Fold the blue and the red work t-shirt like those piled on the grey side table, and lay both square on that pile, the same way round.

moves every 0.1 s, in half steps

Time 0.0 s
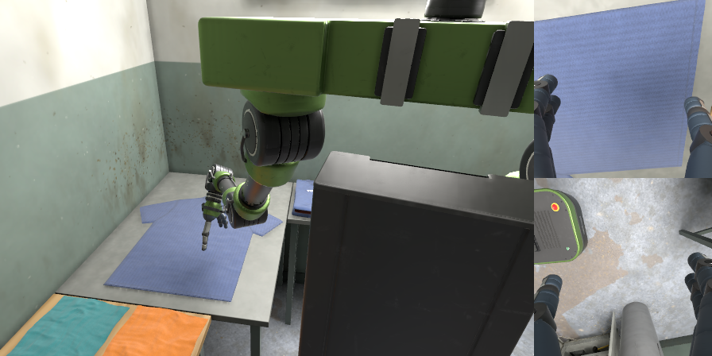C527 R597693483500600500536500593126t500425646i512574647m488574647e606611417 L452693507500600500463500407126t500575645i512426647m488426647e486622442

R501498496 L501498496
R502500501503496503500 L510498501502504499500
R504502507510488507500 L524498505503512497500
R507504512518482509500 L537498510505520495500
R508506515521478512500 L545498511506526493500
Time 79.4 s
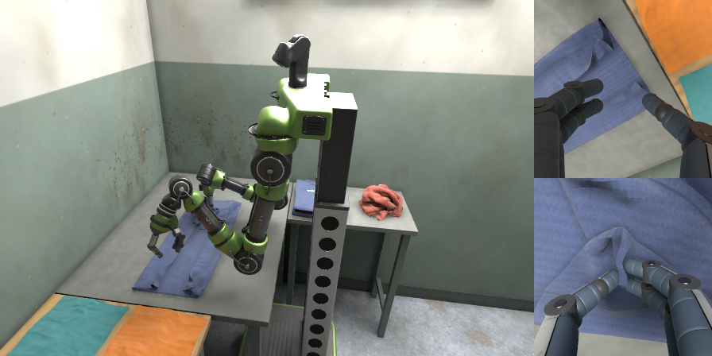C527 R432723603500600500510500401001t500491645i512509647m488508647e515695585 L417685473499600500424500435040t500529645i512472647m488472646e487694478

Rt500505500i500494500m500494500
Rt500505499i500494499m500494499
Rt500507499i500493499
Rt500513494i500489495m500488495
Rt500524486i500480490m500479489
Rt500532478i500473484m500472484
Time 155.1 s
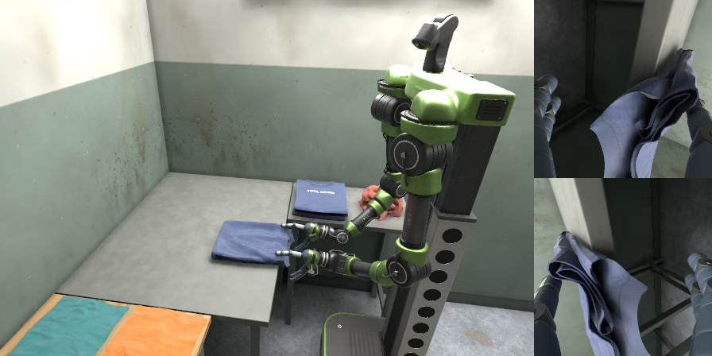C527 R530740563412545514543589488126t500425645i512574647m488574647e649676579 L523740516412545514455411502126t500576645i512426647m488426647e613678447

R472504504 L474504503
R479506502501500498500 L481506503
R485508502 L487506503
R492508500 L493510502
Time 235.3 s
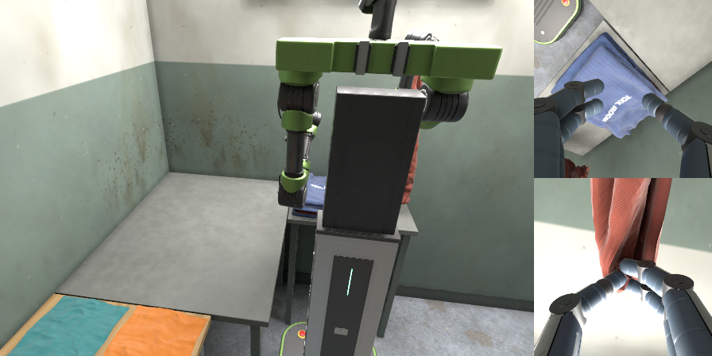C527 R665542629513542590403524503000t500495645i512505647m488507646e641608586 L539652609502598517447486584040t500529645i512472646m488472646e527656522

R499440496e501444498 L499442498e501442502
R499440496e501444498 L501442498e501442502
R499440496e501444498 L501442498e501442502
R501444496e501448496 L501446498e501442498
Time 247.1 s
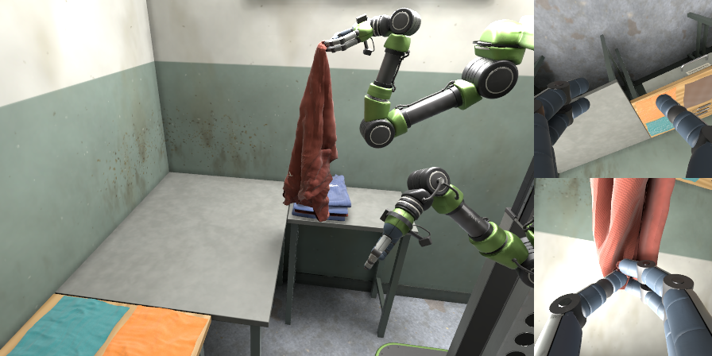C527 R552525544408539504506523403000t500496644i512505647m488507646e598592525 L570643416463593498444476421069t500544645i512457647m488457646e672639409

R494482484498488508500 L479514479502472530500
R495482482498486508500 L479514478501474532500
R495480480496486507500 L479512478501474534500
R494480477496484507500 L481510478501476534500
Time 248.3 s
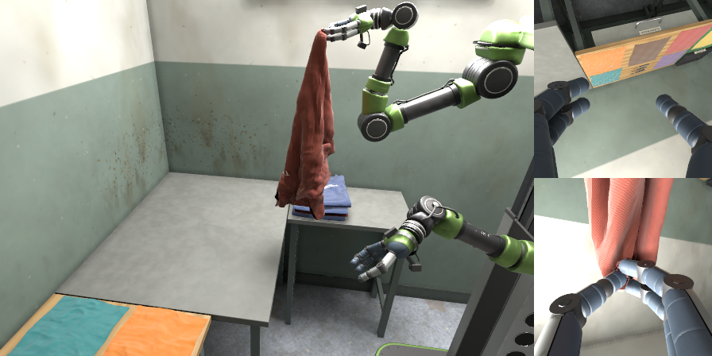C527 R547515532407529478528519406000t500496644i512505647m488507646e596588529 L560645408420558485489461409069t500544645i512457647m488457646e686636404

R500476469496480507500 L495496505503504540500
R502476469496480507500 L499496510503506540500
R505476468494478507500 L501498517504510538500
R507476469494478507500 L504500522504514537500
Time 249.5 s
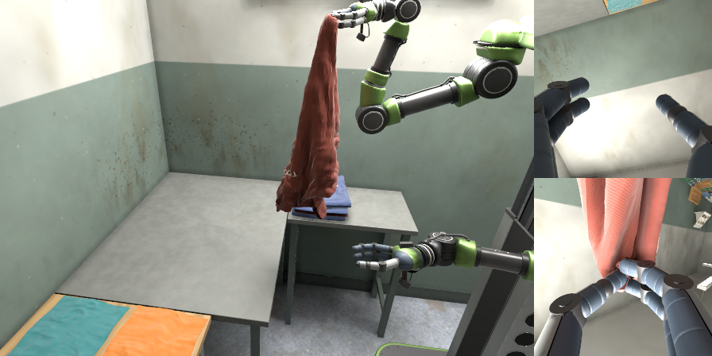C527 R549506517417518448555515418000t500496644i512505647m488507646e594583534 L564647422402512516481467407069t500544645i512457647m488457646e699631396

R515482475497482503500 L539526546515532513500
R515484475497482503500 L541528547516532511500
R515484477495484503500 L543530545517532507500
R515486477496484501500 L546532544515530504500
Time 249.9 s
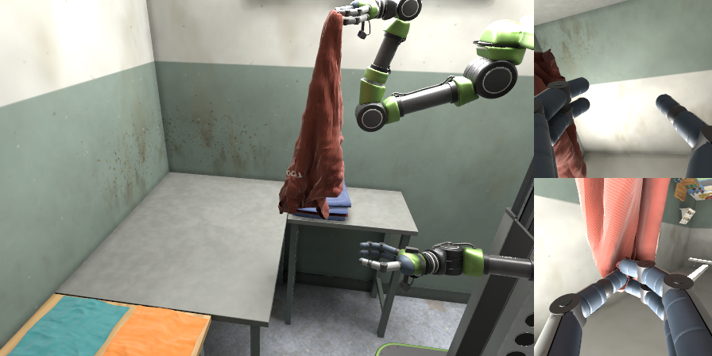C527 R551503513422516440562514423000t500496644i512505647m488507646e593582535 L570651430406505533467474409069t500544645i512457647m488457646e703628394

R516486480496486501500 L548534543516530502500
R516488482498486501500 L549536539516530500500
R515488483498488501500 L550536537518528497500
R515490485498488501500 L550536535516528494500
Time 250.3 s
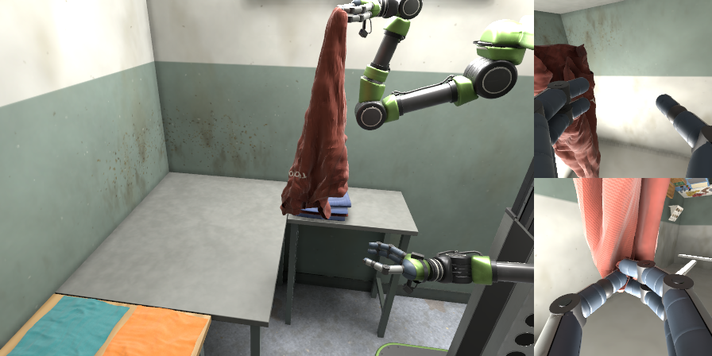C527 R553502510426515434567513427000t500496644i512505647m488507646e593580536 L577657436412501547454482413069t500544645i512457647m488457646e706626391

R512490487498490501500 L551536533516526494500
R511492489498492501500 L552536529517526492500
R511492491498492501500 L553536527515524492500
R510494493 L550534522515522490500
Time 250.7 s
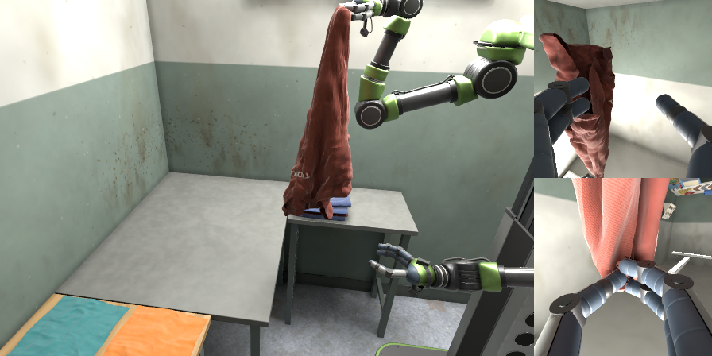C527 R554501509429514431570512430000t500496644i512505647m488507646e593580537 L585663441419500558442491419069t500544645i512457647m488457646e709624389

R508494494 L548532522515520490500
R507496496500496500500 L545530517513516489500
R505496495 L534522514508512492500
hold
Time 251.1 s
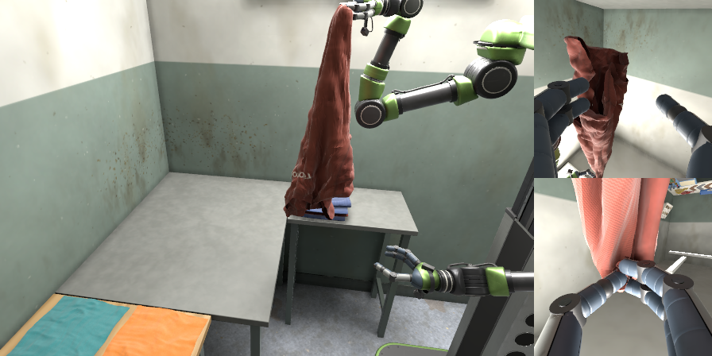C527 R555500508430514430572512431000t500496644i512505647m488507646e593579538 L591667444424500565435499424069t500544645i512457647m488457646e711622387

hold
hold
hold
hold
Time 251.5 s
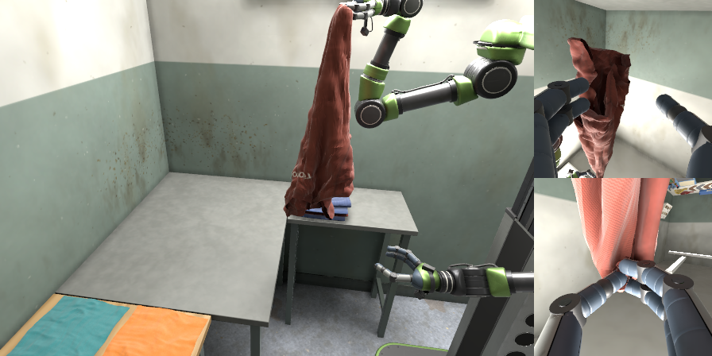C527 R555500508430514429572512432000t500496644i512505647m488507646e593579538 L592668444425501566434500425069t500544645i512457647m488457646e711622387

hold
hold
hold
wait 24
L499496504501500502500
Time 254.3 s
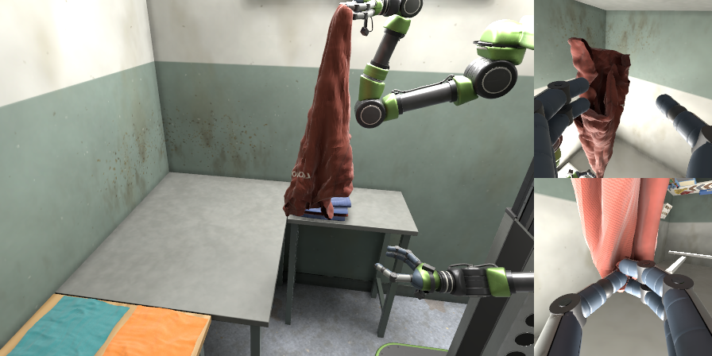C527 R555500508430514429572512431000t500496644i512505647m488507646e593579538 L592668444425501566434500425069t500544645i512457647m488457646e711622387

L496492507
L492486512503500503500
L489482518503502503500
L486478521505502505500
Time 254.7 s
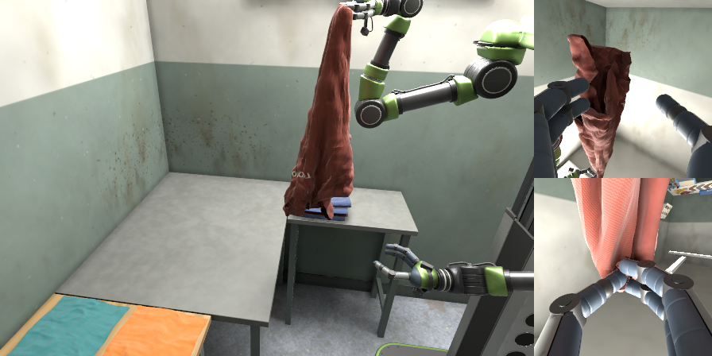C527 R555500508430514429572512431000t500496644i512505647m488507646e593579538 L591666445425499566434500425069t500544645i512457647m488457646e709623386

L483474524
L480472528505500505500
L477468531505500505500
L476466533507502506500
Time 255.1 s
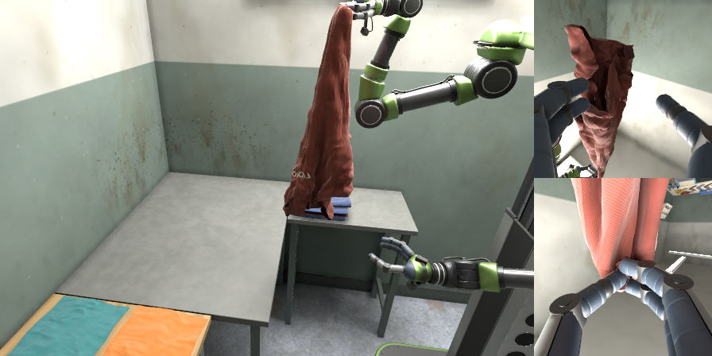C527 R555500508430514429572512431000t500496644i512505647m488507646e593579538 L587662450425495566434500425069t500544645i512457647m488457646e705625384

L474464534506502508500
L473464536506502508500
L471462537506502508500
L470462539508502508500
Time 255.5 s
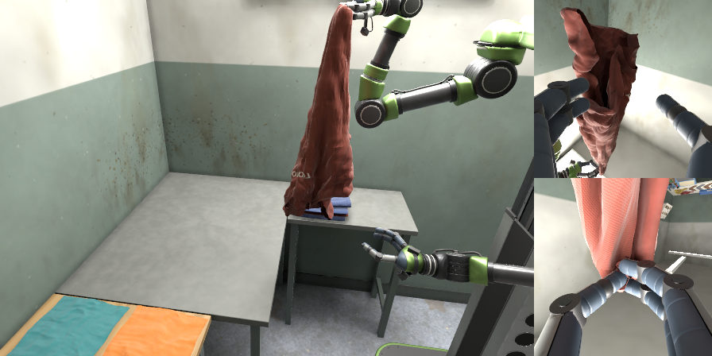C527 R555500508430514430572512431000t500496644i512505647m488507646e593579538 L583656455426490567433500426069t500544645i512457647m488457646e700627385

L470462539508502508500
L471462537508500508500
L473462536506500508500
L474464534507500506500
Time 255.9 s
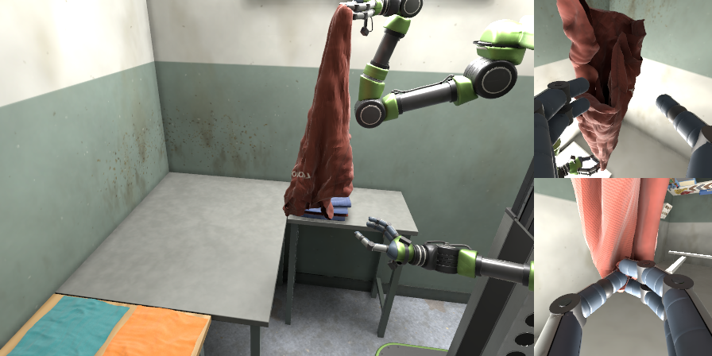C527 R555500508430514430572512431000t500496644i512505647m488507646e593579538 L578651461427484566433500426069t500544645i512457647m488457646e695630387

L476464535507502506500
L476468533505502505500
L479470529505502505500
L480472526505502505500
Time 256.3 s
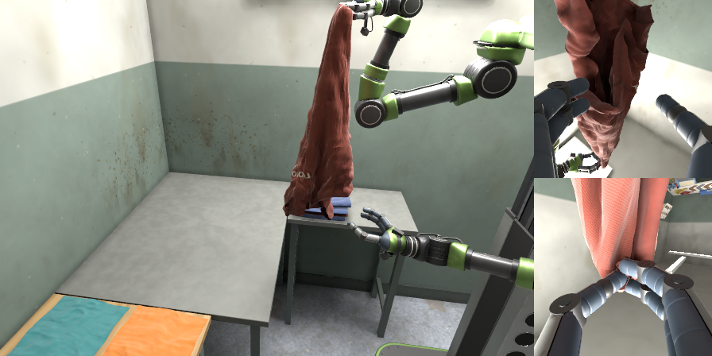C527 R555500508430514430572512431000t500496644i512505647m488507646e593579538 L574646466428480567432500427069t500544645i512457647m488457646e690632389

L483476522505500505500
L486480519503500505500
L490484514
L495490509501500502500
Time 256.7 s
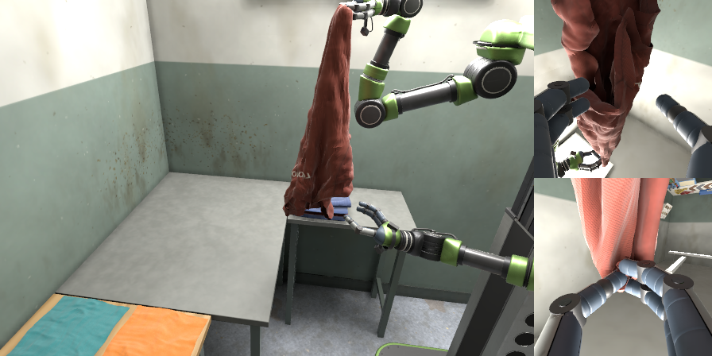C527 R555500508430514429572512431000t500496644i512505647m488507646e593579538 L571642469429477566432500427069t500544645i512457647m488457646e687634391

hold
hold
hold
L499496504
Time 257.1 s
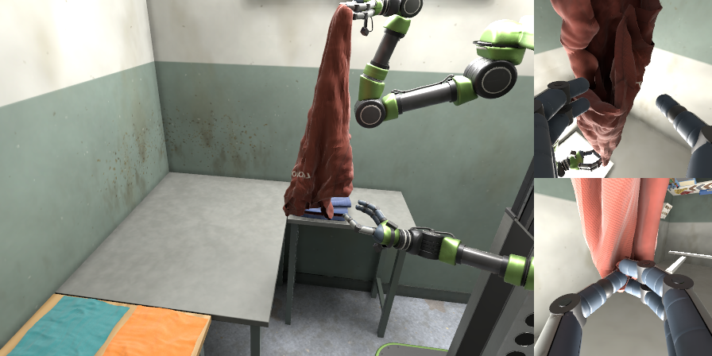C527 R555500508430514429572512431000t500496644i512505647m488507646e593579538 L571642470429476566432500427069t500544645i512457647m488457646e686634392

L494494507
L489492511
L483490516
L480486519
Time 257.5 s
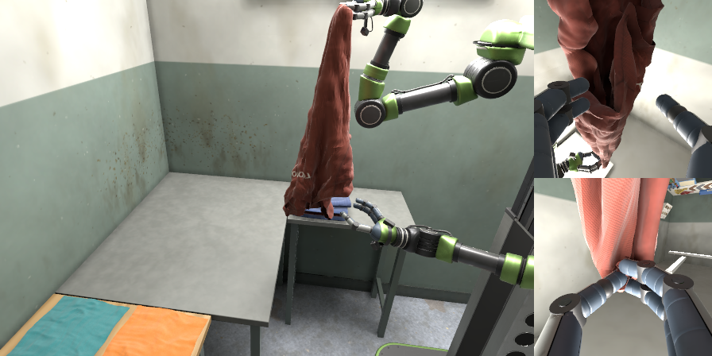C527 R555500508430514429572512431000t500496644i512505647m488507646e593579538 L569641472429476566432500427069t500544645i512457647m488457646e685635393

L476484525
L474484526
L471482529
L471482529
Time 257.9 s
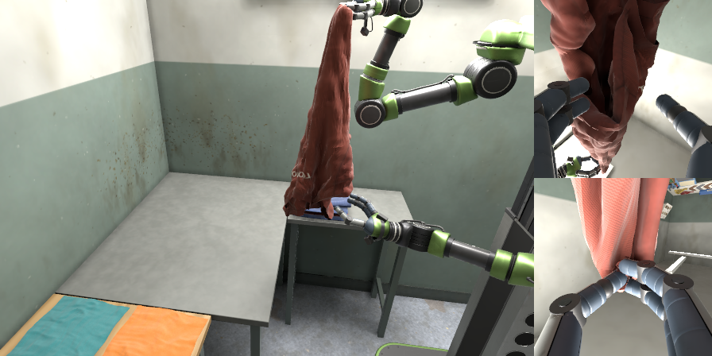C527 R555500508430514430572512431000t500496644i512505647m488507646e593579538 L564638476429476566432500427069t500544645i512457647m488457646e681636396

L471482529
L471482529
L472482527
L475484524
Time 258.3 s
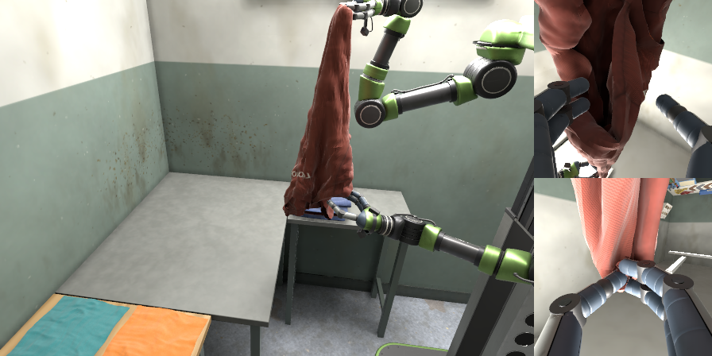C527 R555500508430514430572512431000t500496644i512505647m488507646e593579538 L559636481429476566432500427069t500544645i512457647m488457646e676638400

L478486521
R504498499 L482488518
L488490513
L493492509
